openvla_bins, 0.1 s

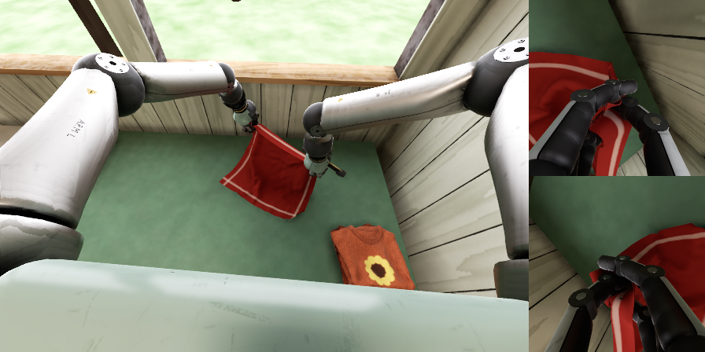R 198 -31 747, 25 24 94, -59 81 -5, 0, tips 0 8 139, 23 -11 140, 0 18 151, -23 -13 140. L -44 -211 856, 27 24 93, 59 -81 3, 0, tips 0 -3 142, 23 13 139, 0 -16 151, -23 13 140. Base. Head 5 57. Camera 803, 0 -54 -84

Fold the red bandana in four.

128 128 128 128 128 128 0 128 128 128 128 128 128 128 128 128 128 128 128 128 128 128 128 128 128 0 128 128 128 128 128 128 128 128 128 128 128 128 128 128 128 128 128
